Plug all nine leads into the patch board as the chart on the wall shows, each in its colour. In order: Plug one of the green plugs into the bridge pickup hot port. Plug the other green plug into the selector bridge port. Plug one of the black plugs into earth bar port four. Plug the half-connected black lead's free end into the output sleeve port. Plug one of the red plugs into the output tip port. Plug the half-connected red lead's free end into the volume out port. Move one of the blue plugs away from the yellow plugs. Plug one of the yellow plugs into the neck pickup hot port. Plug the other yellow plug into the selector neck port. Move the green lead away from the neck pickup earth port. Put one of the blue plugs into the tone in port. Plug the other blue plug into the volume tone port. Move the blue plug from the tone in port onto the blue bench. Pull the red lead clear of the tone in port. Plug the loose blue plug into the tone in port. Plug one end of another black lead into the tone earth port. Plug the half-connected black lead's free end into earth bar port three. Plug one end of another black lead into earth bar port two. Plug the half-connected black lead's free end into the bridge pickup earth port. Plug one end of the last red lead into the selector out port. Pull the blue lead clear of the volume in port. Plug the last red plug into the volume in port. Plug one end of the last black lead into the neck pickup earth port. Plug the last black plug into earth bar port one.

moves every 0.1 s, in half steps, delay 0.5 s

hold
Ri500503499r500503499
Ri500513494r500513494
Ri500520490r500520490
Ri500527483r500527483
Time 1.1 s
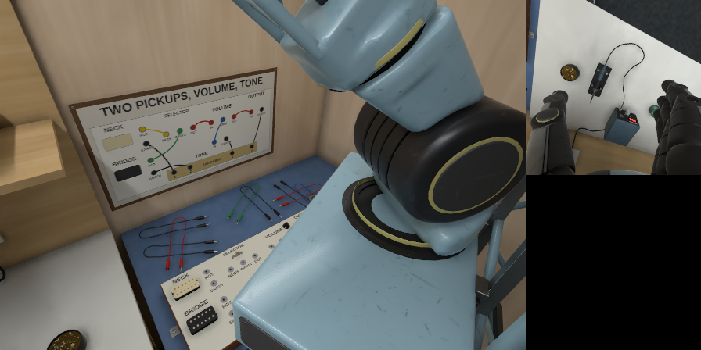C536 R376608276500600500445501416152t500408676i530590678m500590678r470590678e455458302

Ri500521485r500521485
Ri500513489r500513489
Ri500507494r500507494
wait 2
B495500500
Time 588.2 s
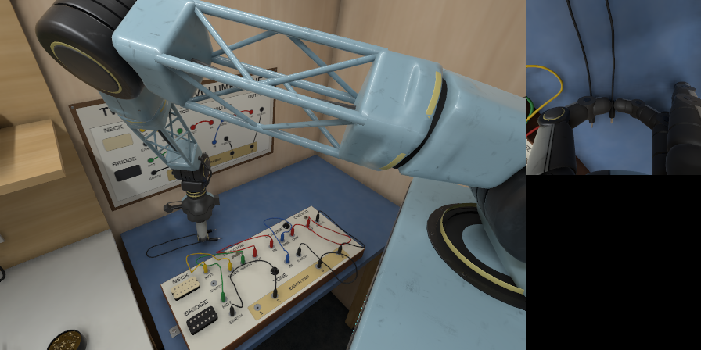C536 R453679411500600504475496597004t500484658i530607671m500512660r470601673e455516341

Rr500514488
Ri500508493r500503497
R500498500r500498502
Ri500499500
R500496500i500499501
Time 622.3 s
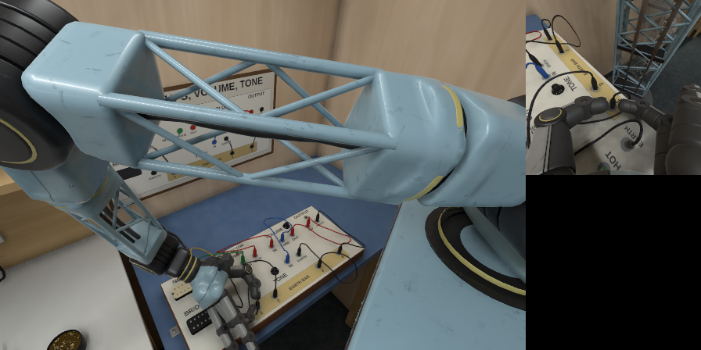C536 R499665341583554488486500401018t500478658i530620661m500520660r470622660e448520308

R435436457501488506500
R424450444501486506500e517450438
R416466434500486504500e513472433
R412484429500486504500e510490435
R414494430500488504500e507500448
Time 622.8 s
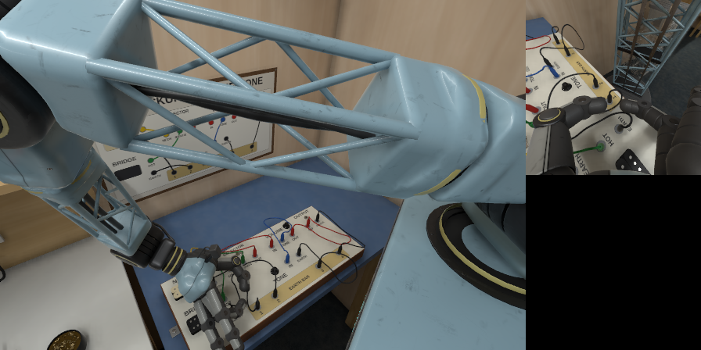C536 R490653339582557492490500401019t500478658i530624657m500520660r470625657e451508301

R426500437499488506500e506504457
R437500449499488506500
R455500463500490504500
R470502477500494504500
R486502489
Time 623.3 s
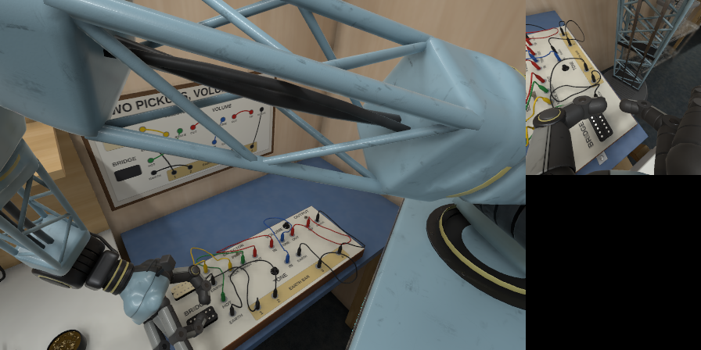C536 R468645322579561502502500400018t500478658i530625657m500520660r470625657e454500285

hold
R500500500500500500500
hold
R502498501t500498500m500502500
R502484501500500504500t500495500m500505500
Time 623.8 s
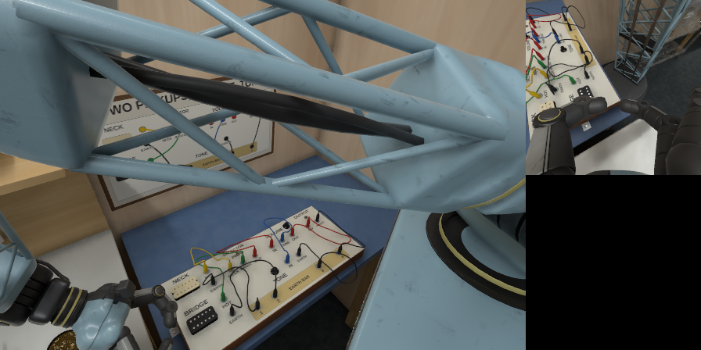C536 R457645313576564507510500400018t500478658i530625657m500520660r470625657e455501279

R502464501500500512500t500492500m500509500e520450487
R502438501497500520500t500490500m500510500e537416478
R503418499497500524500t500489501m500511501e553390483
R503402502498500529500t500488507m500511507e570378471
R503392502497500531500t500487512m500512512e585382447
R504394498497500531500t500487515m500511515e590388457
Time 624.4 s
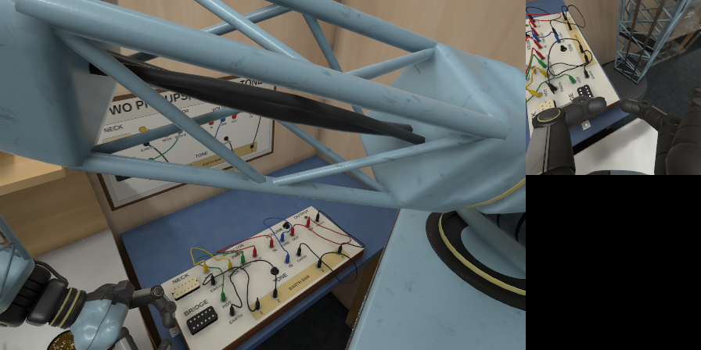C536 R457644313576565507510500400022t500476658i530625657m500522660r470625657e456499279

R504402498498500529500t500488512m500510511e588392487
R502422504500498523500t500489506m500510505e575410504
R502442504499498516500t500490502m500510501e556436509
R501468498499500509500t500491500m500509500e532466506
R498486499
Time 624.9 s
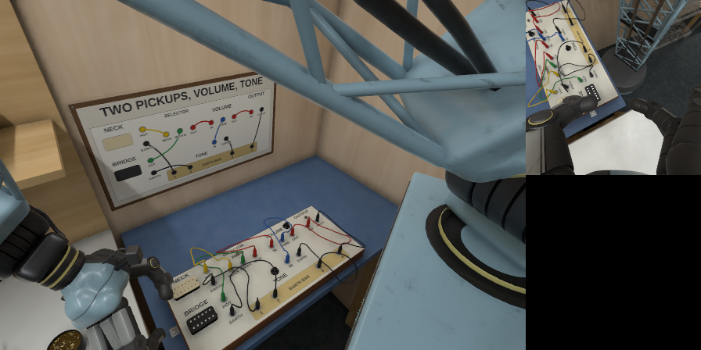C536 R457620314556582505510500400060t500458667i530625657m500541670r470625657e476466270

hold
hold
hold
hold
hold
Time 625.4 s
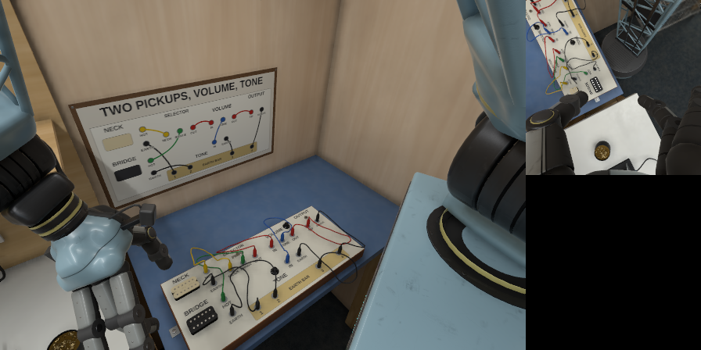C536 R458605313542591504510500400093t500440676i530625657m500556678r470625657e489451271

hold
hold
hold
hold
hold
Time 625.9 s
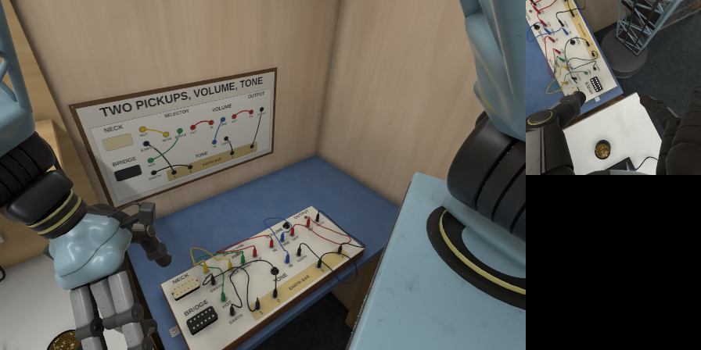C536 R458605313542591504510500400095t500439676i530625657m500558678r470625657e489451271

hold
hold
hold
hold
hold
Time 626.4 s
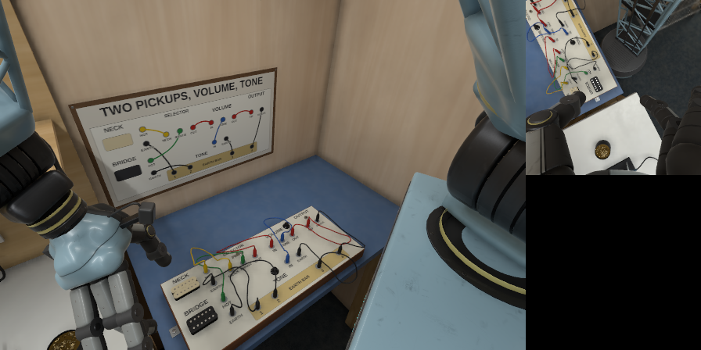C536 R458605313542591504510500400095t500439676i530625657m500558678r470625657e489451271

done
